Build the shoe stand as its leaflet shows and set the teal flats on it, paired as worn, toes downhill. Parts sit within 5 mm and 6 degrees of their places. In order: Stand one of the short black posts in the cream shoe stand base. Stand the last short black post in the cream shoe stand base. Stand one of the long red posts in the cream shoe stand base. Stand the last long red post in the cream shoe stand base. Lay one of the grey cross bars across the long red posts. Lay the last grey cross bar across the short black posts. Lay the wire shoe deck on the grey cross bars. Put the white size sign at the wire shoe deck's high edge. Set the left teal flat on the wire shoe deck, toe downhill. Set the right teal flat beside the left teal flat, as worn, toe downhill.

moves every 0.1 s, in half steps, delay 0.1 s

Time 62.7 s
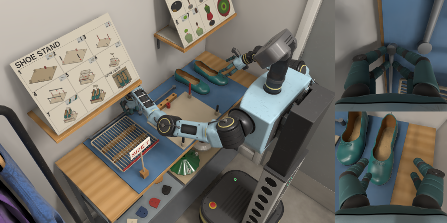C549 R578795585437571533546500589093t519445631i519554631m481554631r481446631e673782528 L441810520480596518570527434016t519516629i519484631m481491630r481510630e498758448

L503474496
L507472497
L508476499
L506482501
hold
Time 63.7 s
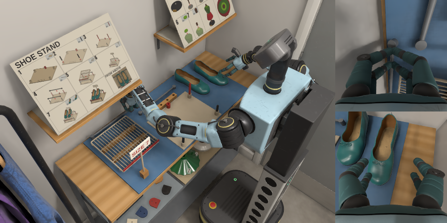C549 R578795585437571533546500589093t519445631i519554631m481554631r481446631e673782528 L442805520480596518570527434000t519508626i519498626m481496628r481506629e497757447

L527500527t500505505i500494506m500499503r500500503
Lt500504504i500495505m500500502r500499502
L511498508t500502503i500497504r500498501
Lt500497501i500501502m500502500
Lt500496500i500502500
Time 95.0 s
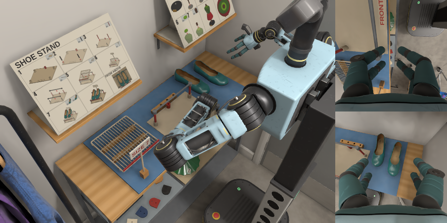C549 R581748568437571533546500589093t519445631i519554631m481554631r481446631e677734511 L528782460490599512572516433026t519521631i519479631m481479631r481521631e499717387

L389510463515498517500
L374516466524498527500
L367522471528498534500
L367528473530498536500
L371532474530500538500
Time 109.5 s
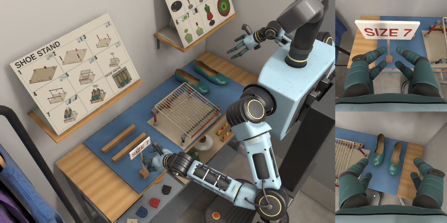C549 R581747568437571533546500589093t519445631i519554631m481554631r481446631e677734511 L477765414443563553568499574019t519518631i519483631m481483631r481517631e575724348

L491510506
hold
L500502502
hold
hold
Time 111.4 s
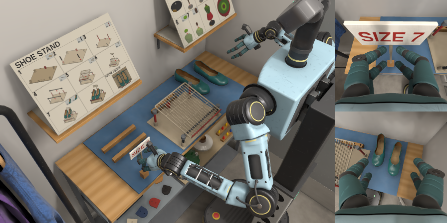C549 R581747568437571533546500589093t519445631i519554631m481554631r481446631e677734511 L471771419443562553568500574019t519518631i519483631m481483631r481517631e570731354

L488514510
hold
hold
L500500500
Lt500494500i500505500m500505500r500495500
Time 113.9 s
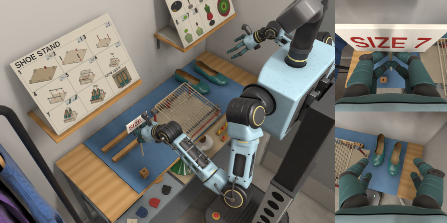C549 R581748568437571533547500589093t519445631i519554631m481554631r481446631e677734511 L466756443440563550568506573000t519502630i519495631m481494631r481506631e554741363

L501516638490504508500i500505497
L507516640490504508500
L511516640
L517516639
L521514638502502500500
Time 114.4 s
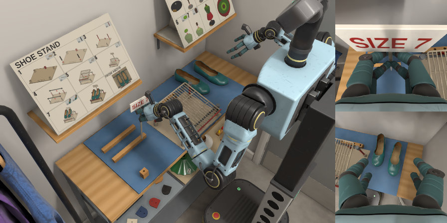C549 R581748568437571533547500589093t519445631i519554631m481554631r481446631e677734511 L465759472438563547569515571000t519502630i519495630m481494631r481506631e542749385

L527512637505500497500e490504610
L534510636507500495500
L542508634510500492500
L553504630512498490500
L564500624514498490500
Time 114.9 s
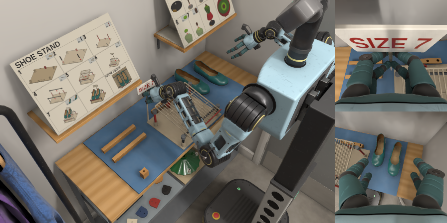C549 R581748568437571533547500589093t519445631i519554631m481554631r481446631e677734511 L471762501439563548568511572000t519502630i519495630m481494631r481506631e541750409

L577494614514498490500e528486580
L585490599512500492500
L586492575509500494500e526488546
L580494551507500495500e514492525
L562504528e505498507
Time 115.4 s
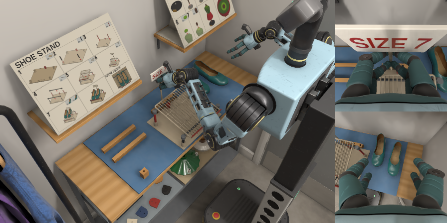C549 R582748568437571533547500589093t519445631i519554631m481554631r481446631e677734511 L487760523442563552568501574000t519502630i519495630m481494631r481506631e547747425

L541512512
L522516502
L508514499
hold
L502504498
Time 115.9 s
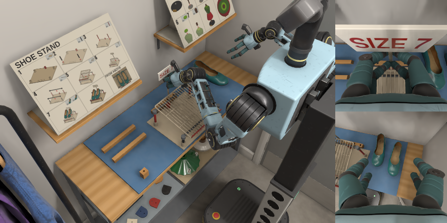C549 R581748568437571533546500589093t519445631i519554631m481554631r481446631e677734511 L494763526442562553568500574000t519502630i519495630m481494631r481506631e548747425

hold
L501500496
hold
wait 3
L499498494
hold
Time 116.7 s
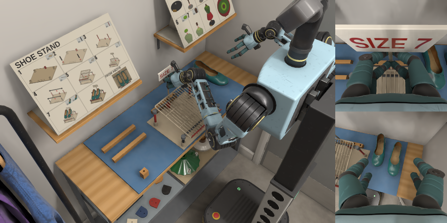C549 R581748568437571533546500589093t519445631i519554631m481554631r481446631e677734511 L495763526443562553568500574000t519502630i519495630m481494631r481506631e548747425

hold
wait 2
L500498498500500502500
L502500498501500504500
L504500499503498507500
L504502499503498507500
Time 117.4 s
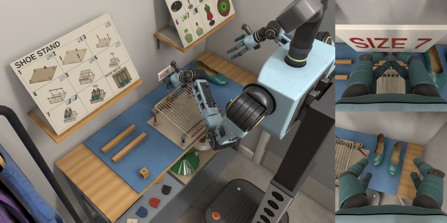C549 R581748568437571533546500589093t519445631i519554631m481554631r481446631e677734511 L494763526442562553568500574000t519502630i519495630m481494631r481506631e548747425

L504502499503498507500
L502502498
L500502498
L501504496
L501504496
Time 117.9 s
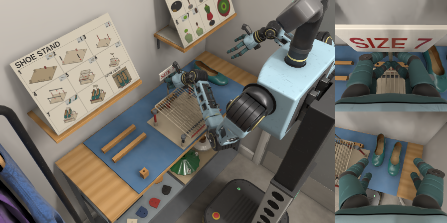C549 R582748568437571533546500589093t519445631i519554631m481554631r481446631e677734511 L495764526439559553567502574000t519502630i519495630m481494631r481506631e549747424

L501508496
L500510498
L498512498
L498510498
L499512496
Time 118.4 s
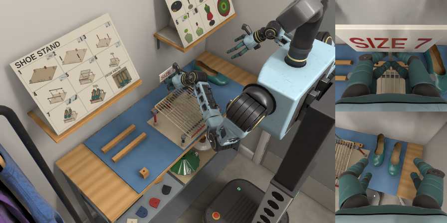C549 R581748568437571533546500589093t519445631i519554631m481554631r481446631e677734511 L495766526439559553567502574000t519502630i519495630m481494631r481506631e549748424

L501512496502500502500
L500512498503500505500
L500512498505500505500
L498512498505500505500
L498512498507500505500
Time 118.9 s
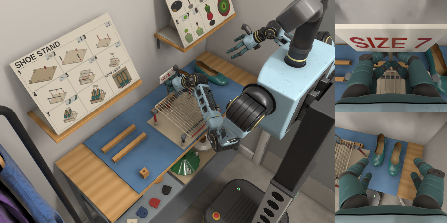C549 R581748568437571533546500589093t519445631i519554631m481554631r481446631e677734511 L495768526438557554567502574000t519502630i519495630m481494631r481506631e550748423

L498514500505500507500
L498514500505500505500
L498512498
L498510498t499498499i500503499m500504498r500495498
L498510498502500502500r500495498
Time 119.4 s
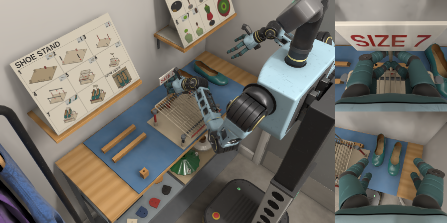C549 R582748568437571533546500589093t519445631i519554631m481554631r481446631e677734511 L495771526436553556567502575000t519502630i519495630m481494630r481506631e550748422

L500498498500500500500m500503499r500496499
L500498498500500500500m500504499
hold
hold
hold
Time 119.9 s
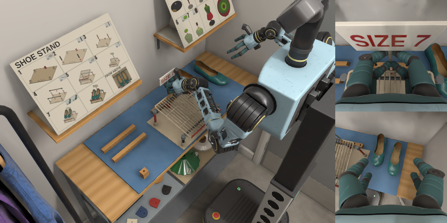C549 R582748568437571533546500589093t519445631i519554631m481554631r481446631e677734511 L495772526436554556567502575000t519502630i519495630m481494630r481505631e551748422

hold
Lt500498499r500496498
Lt500499499i500502499m500502499r500498499
Lt500501500i500499500m500500499r500500499
Lt500502500i500497500m500497500r500502500
Lt500504500i500495500m500495500r500504500
Lt500513500i500488500m500487501r500512501
Lt500515500i500488500m500485501r500512500
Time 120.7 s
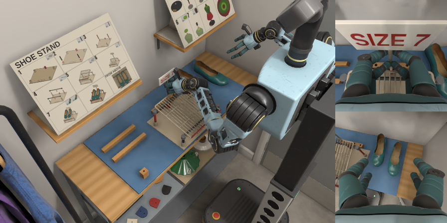C549 R581748568437571533546500589093t519445631i519554631m481554631r481446631e677734511 L494772526436553556567502575000t519505630i519492631m481492630r481507631e551748422

Lt500510500i500492500m500492500
Li500497500m500498500r500504500
hold
hold
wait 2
R496498491495502505500
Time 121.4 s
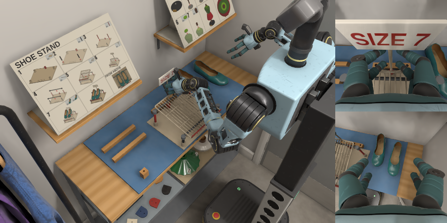C549 R581748568437571533546500589093t519445631i519554631m481554631r481446631e677734511 L494772526436553556567502575021t519518630i519481631m481481631r481519631e551748422

R483498481483504513500e500502498
R468496464466510528500e501502496
R451490444445516543500e501502492
R438480428422522557500e501504486
R430464416396528568500e501506484
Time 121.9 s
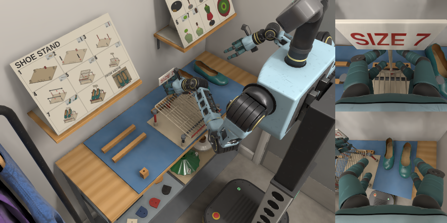C549 R575747562427565522550527582093t519445631i519554631m481554631r481446631e677735510 L495772526436553556567502575021t519518630i519481631m481482631r481519631e551748422

R427448411368536577500e502508480
R432430418340540582500e502508476
R443414436312544583500e501508472
R460406466287544583500e502508470
R478412500265542581500e500510467
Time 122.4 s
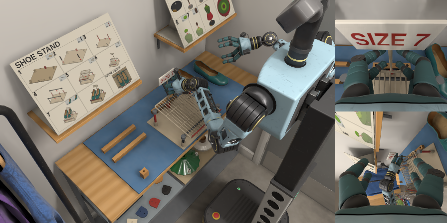C549 R561733545403523498523597494093t519445631i519555631m481555631r481445631e677736506 L494772526436553556567502575021t519518630i519481631m481482631r481519631e551748422

R497436536249538580500e500512465
R514472568239534580500e499512463
R527520586235530581500
R535570588235530581500
R539618572239532580500
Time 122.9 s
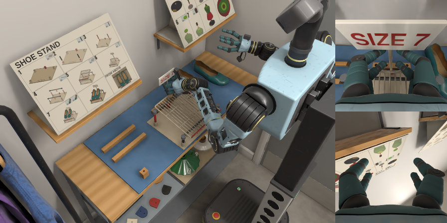C549 R561724557406482530478465409093t519445631i519555631m481555631r481445631e677738500 L495772526436553556567502575021t519518630i519481631m481482631r481519631e551749422

R539656544250538576500
R537678511264542568500e500504465
R531682473284544560500e500502469
R525670444306546549500e502500476
R520650426332544538500e500500480
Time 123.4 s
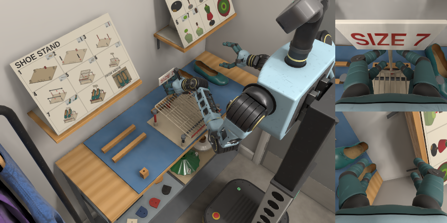C549 R569758563421522558516418554093t519445631i519555631m481555631r481445631e677739492 L495772526436553556567502575021t519518630i519481631m481482631r481519631e551748422

R513622419358540529500e499500484
R510592423388532520500e500500488
R508564436419524511500
R506538458450514505500
R502516478475506502500
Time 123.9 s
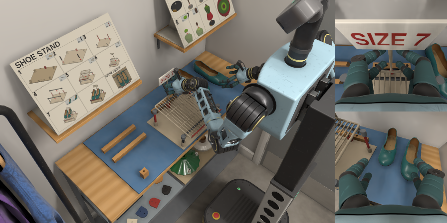C549 R572781548427555541545493589093t519445631i519555631m481555631r481445631e678739488 L494772526436553556567502575021t519518630i519481631m481482631r481519631e551748422

hold
hold
R500498498500500500500
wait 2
R498498500
R494498501
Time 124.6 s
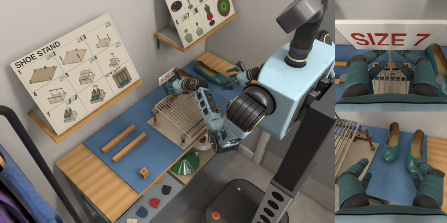C549 R572782547427557538547500588093t519445631i519555631m481555631r481445631e677739487 L494772526436553556567502575021t519518630i519481631m481482631r481519631e551748422

R479498512
R461496525
R435492543497502495500 L501498496
R412490557494506489500 L503496492
R396488566491510482500e371546561 L513488486
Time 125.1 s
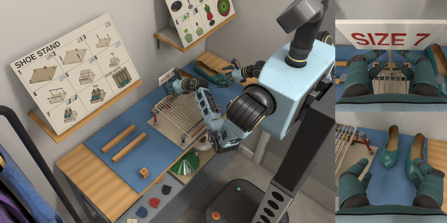C549 R565782552428558538547500588093t519445631i519555631m481555631r481445631e672743491 L495771526436553556567502575021t519518630i519481631m481482631r481519631e551748422

R388490569488514477500e349538568 L525480476
R384494566484516475500e336520571 L530474471
R381500561483516472500 L532474469
R388510555482516474500 L521476463
R398522548484512477500 L511480453
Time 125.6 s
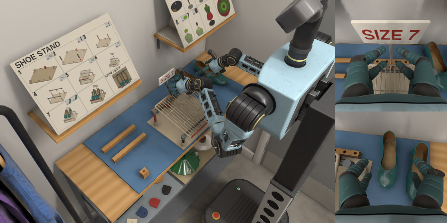C549 R541782567443573538556500583093t519445631i519555631m481555631r481445631e641750505 L500767522436553556567502574021t519518630i519481631m481482631r481519631e554750418

R418530538489510482500 L492486431502500500500
R440532528 L472486407e490510421
R463532515 L455488392502498500500e482508411
R480532509 L440490383499494496500e477502414
R491528504500500500500 L430494385497488493500e475498428
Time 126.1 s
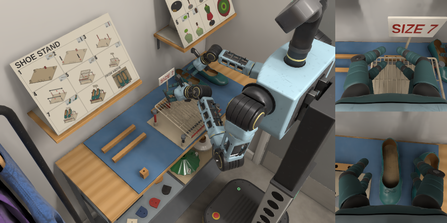C549 R526789574453581536560500580093t519445631i519555631m481555631r481445631e618744513 L495765505436553556567501575021t519518630i519481631m481482631r481519631e554752405

R498522502 L421498390494484489500e472494442
R500512502 L416500395492482486500e468492453
L411502396491480484500e466492463
L411502396488480486500e463490469
L413500396488480486500e462490473
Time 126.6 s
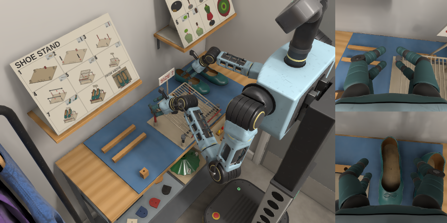C549 R525793575453581535560500580093t519445631i519555631m481555631r481445631e616743514 L478765482436561546558499582021t519518630i519481631m481482631r481519631e548751391

L423498402490482486500e464488473
L432498408492484488500e470488474
L445498423494488491500e476488475
L459498437495490495500e484490479
L475498457496494497500
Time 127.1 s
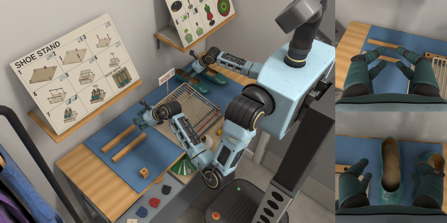C549 R525793574453581536560500580093t519445631i519555631m481555631r481445631e616743513 L463765463437569536549499587021t519518630i519481631m481482631r481519631e542748385

L487498473
L494498487498498500500
hold
hold
hold
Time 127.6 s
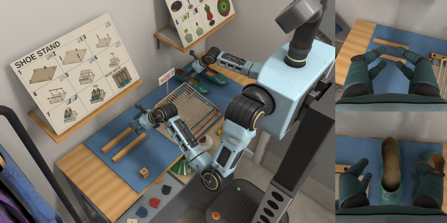C549 R525793574453581536560500580093t519445631i519555631m481555631r481445631e616743513 L460765459437571533546500589021t519518630i519481631m481482631r481519631e540747382

hold
hold
L504498501
L506498501
hold
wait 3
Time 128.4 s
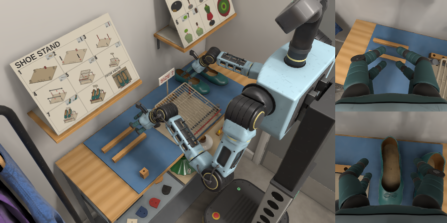C549 R525793574453581536560500580093t519445631i519555631m481555631r481445631e616743513 L460765459437571533546500589021t519518630i519481631m481482631r481519631e541747383

R500502500
R500508500
R498522502
R497536504500498500500
R493546505
R493552507t500505500i500495500m500495500r500505500
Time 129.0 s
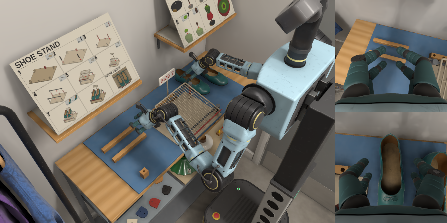C549 R525797575453581535560500580093t519445631i519555631m481555631r481445631e615743514 L460765459437571533546500589021t519518630i519481631m481482631r481519631e541747383

R493548507
R493542505t500505500i500495500m500495500r500505500
R495526503500500502500i500495501m500495501r500505501
R500516502t500507501i500489501m500489501r500511501
Rt500503500i500497500m500496500r500504500
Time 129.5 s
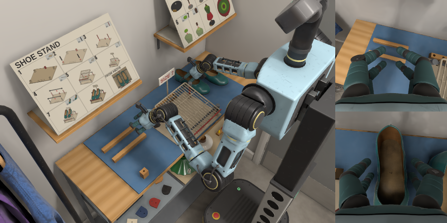C549 R523806576453581535559500580081t519451631i519548632m481548632r481452632e610740515 L460765459437571533546500589021t519518630i519481631m481482631r481519631e541747383

Rt500499500i500502499m500502499r500498499
hold
Rt500504500i500496500m500496500r500504500
Rt500504500i500495500m500495500r500505500
Rt500504500
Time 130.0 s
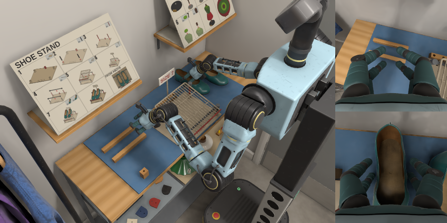C549 R523806576452581535559500580074t519455631i519545631m481545631r481455631e609740515 L460765459437571533546500589021t519518630i519481631m481482631r481519631e541747383

Rt500504500i500496500m500496500r500504500
Rt500504500i500495500m500495500r500505500
Rt500505500r500505500
Rt500505500i500495500m500501500r500499500
Rt500505500i500495500m500501500r500499500
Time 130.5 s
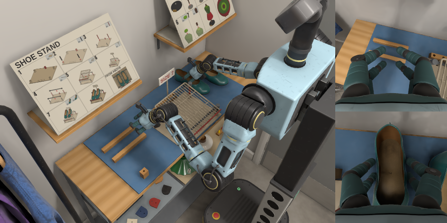C549 R523806577452581535559500580062t519461631i519539631m481541631r481459631e609740515 L460765459437571533546500589021t519518630i519481631m481482631r481519631e541747383

Rt500500499i500495500
Rt500502500i500497500m500496500r500503500
Rt500506500i500491499m500490500r500510500
Rt500511499i500485498m500483499r500517499
Rt500512498i500483497m500482498r500518498
R502494498
R502484498i500484497
R502462498r500515498
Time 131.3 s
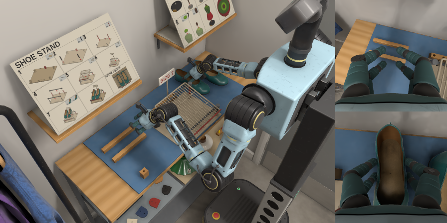C549 R523806576452581535559500580054t519465631i519535631m481540631r481462631e609740515 L460765459437571533546500589021t519518630i519481631m481482631r481519631e541747383

R507440497
R517416487502500500500e538518495
R532400471
R548392450506500499500
R559394432508500499500
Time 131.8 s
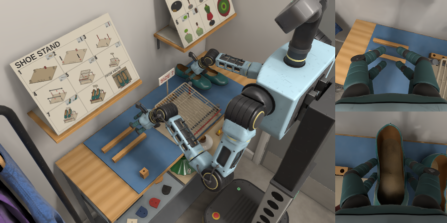C549 R525794575452580536559500580054t519465631i519535631m481540631r481462631e616743514 L460765459437571533546500589021t519518630i519481631m481482631r481519631e541747383

R562402416508500499500
R558408405508500499500
R548414395506500499500
R535418387506500501500e535516452
R518424379505504505500e522512447
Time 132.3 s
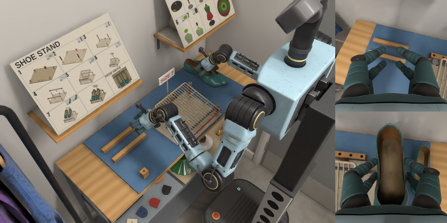C549 R536773558452578540559495580054t519465631i519535631m481540631r481462631e630750504 L460765459437571533546500589021t519518630i519481631m481482631r481519631e541747383

R501432374506508511500e511510439
R481450374510514520500e503508427
R464468377512516525500e498506424
R452492387508514522500e486502432
R445516400501508514500e475498447
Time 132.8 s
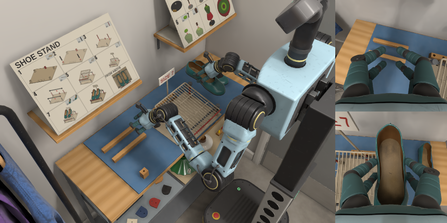C549 R536761533448571549565495576054t519465631i519535631m481540631r481462631e633752490 L460765459437571533546500589021t519518630i519481631m481482631r481519631e540747383

R449546421497502506500
R458564443496500501500
R472568466
R483560481496498501500
R493542493
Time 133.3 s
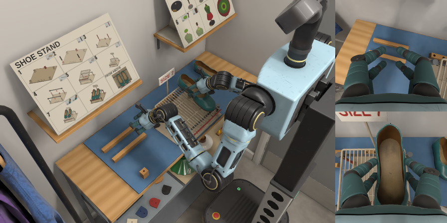C549 R525769517447567551568499573054t519465631i519535631m481540631r481462631e629751482 L460765459437571533546500589021t519518630i519481631m481482631r481519631e540747383

R500526498
R502512500
hold
hold
hold
